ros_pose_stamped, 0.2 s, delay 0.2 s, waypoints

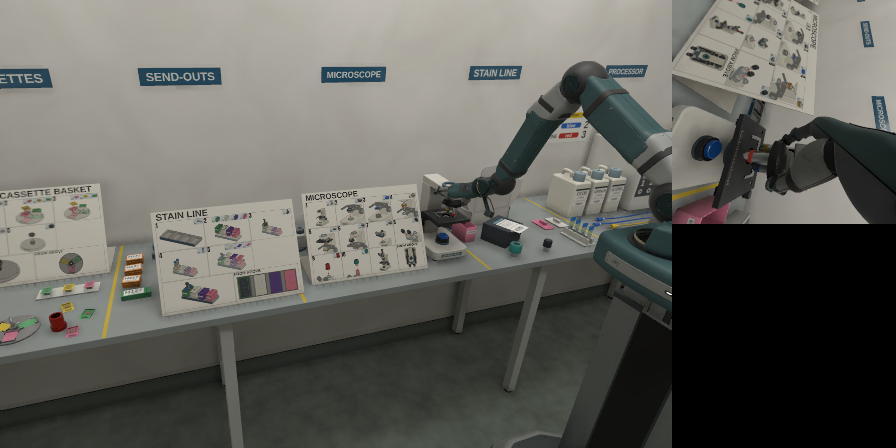R 120 -647 221, -43 -60 -68, 75 -65 10, 68, tips 14 28 127, 27 92 128, 4 130 119. Base. Camera 1005 530 796, -31 -85 -43, -94 33 3
pose: {position: {x: 0.1202, y: -0.6469, z: 0.2209}, orientation: {x: 0.841, y: 0.360, z: -0.345, w: 0.209}}
gripper: {position: 0.0683}
thumb: {thumb_x: 0.0138, thumb_y: 0.0277, thumb_z: 0.1271}
index: {index_x: 0.0271, index_y: 0.0918, index_z: 0.1278}
middle: {middle_x: 0.0036, middle_y: 0.1303, middle_z: 0.1191}
base: {forward: 0.0000, left: 0.0000, turn_left: 0.000}

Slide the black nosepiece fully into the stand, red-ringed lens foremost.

pose: {position: {x: 0.1200, y: -0.6601, z: 0.2214}, orientation: {x: 0.841, y: 0.361, z: -0.344, w: 0.211}}
gripper: {position: 0.0540}
thumb: {thumb_x: 0.0160, thumb_y: 0.0443, thumb_z: 0.1237}
index: {index_x: 0.0251, index_y: 0.0784, index_z: 0.1289}
middle: {middle_x: 0.0037, middle_y: 0.1303, middle_z: 0.1192}
base: {forward: 0.0000, left: 0.0000, turn_left: -0.001}
